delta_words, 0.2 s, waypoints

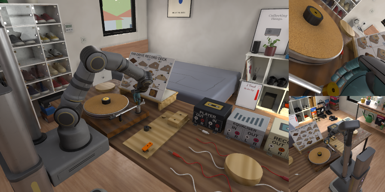R -53 511 950, 0 100 0, -43 0 90, 29, tips 13 19 104, 18 61 105, 3 60 105. Base. Camera 1417, -1 44 90, 100 2 0

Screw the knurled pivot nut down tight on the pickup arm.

R right 1 down 1 near 2 ccw 34 close 1t500501500i500500500m500499500 B500500500
